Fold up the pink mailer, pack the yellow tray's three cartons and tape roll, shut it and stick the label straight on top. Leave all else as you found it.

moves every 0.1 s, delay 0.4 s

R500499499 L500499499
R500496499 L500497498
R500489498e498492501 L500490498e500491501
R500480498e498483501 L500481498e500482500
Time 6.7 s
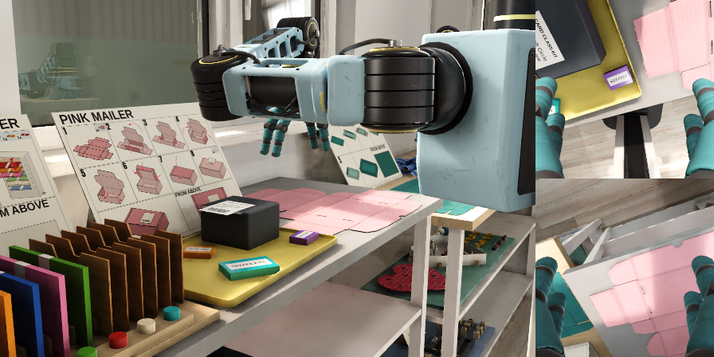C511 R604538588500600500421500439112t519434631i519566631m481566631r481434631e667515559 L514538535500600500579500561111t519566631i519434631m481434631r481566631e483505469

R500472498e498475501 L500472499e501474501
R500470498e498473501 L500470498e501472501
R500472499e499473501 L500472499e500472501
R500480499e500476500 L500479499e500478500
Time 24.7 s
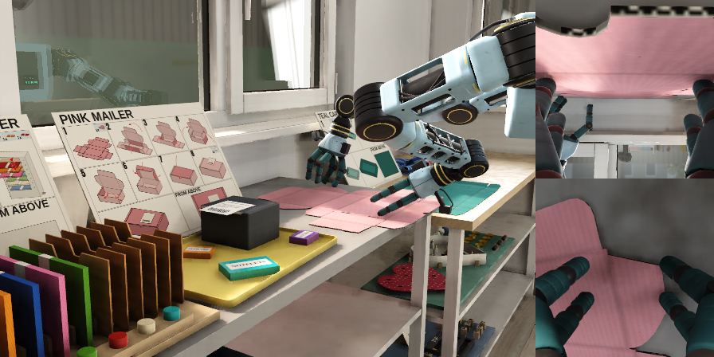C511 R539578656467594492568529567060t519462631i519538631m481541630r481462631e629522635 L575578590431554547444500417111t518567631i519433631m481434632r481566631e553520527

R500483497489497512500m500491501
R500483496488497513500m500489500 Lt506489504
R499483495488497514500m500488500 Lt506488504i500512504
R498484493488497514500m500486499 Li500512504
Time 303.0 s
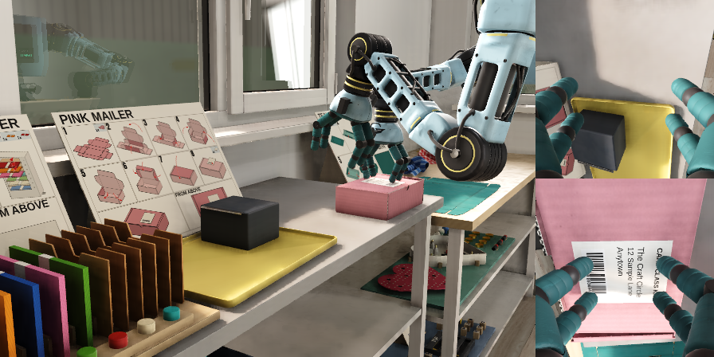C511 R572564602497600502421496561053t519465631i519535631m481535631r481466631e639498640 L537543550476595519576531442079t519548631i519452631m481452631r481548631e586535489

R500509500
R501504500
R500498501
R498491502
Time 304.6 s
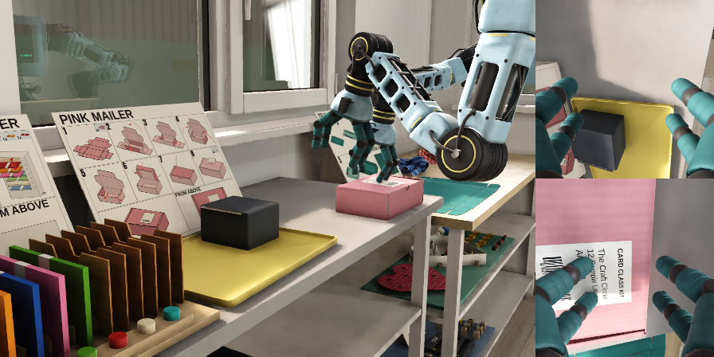C511 R565564607485598511422481560052t518466631i519535631m481535631r481466631e638498640 L537542550476595519575531442079t519548631i519452631m481452631r481548631e587535489

hold
hold
hold
hold
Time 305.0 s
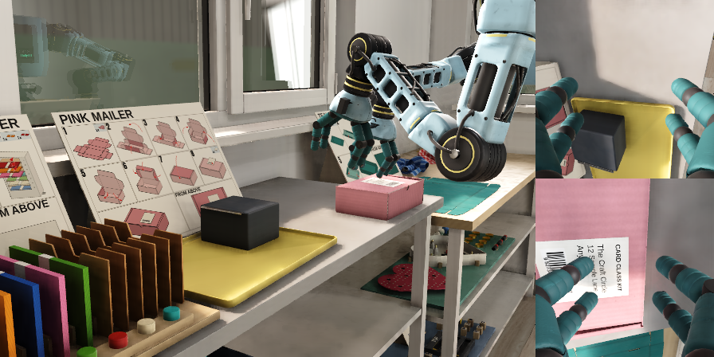C511 R565560607485598512422481560053t519466631i519535631m481535631r481466631e638496641 L537543550476595519576531442079t519548631i519452631m481452631r481548631e586535489

hold
R501499499
L502500499
hold
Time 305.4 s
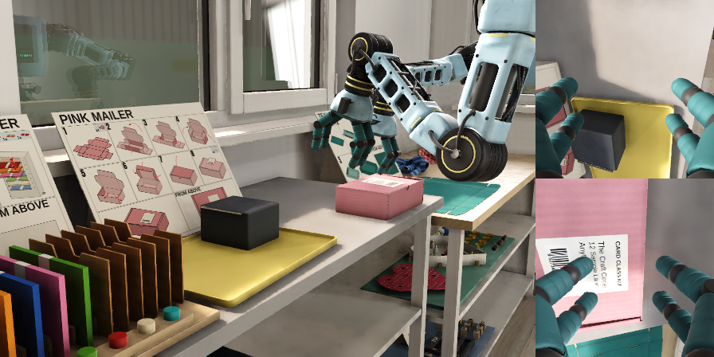C511 R566559607485598512422481560053t519465631i519535631m481535631r481466631e638496641 L537543550476595519575531442079t519548631i519452631m481452631r481548631e587535489

L501500499
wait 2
R509486489t500488500i500512500m500512500r500488500e500493503
R518473479499500499500t500486500i500514500m500514500r500486500
R525462471
R526460469498500498500
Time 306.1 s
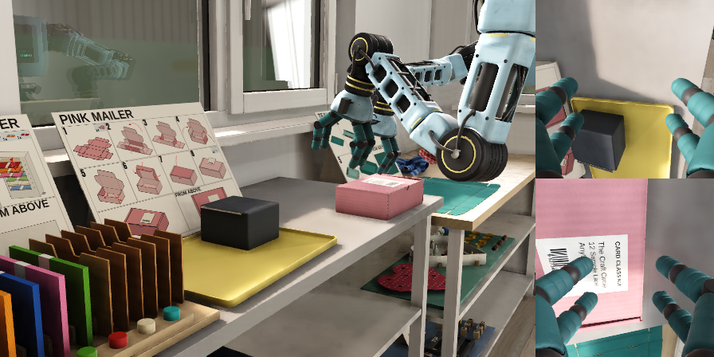C511 R566559607485598512422481560053t519465631i519535631m481535631r481466631e638496641 L537543550476595519575531442079t519548631i519452631m481452631r481548631e587535489

R526459469t500499500
R526460469498500497500
R527460469
R525462471499500497500
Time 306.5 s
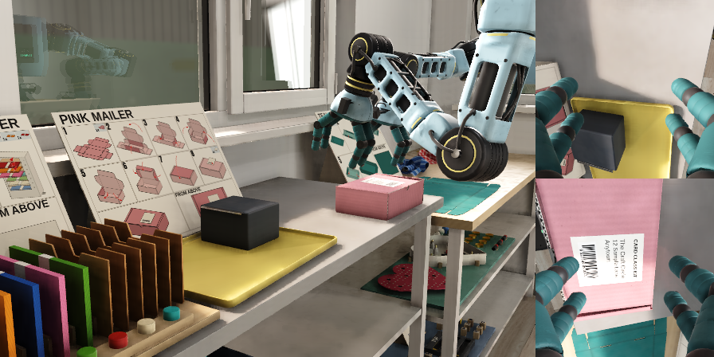C511 R571550600485598511422482560078t519452631i519547632m481547632r481453631e639493642 L537543550476595519575531442079t519548631i519452631m481452631r481548631e587535489

R519473479
R510485489
hold
hold
